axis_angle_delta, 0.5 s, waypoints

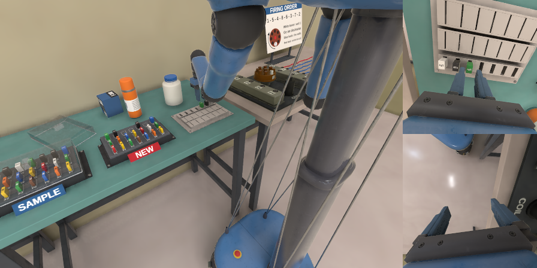R 211 -555 47, 0 0 -100, 97 24 0, 94. L 598 -4 79, 0 0 -100, 2 100 0, 25. Base. Camera -300 568 614, 68 -42 -60, -56 -82 -6

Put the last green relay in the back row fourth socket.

right position: 0.0 0.0 0.0
left position: 0.0 -0.1 -4.1; rotation: 0.02 0.03 1.00 1.9
base: 0.0 0.0 0.0
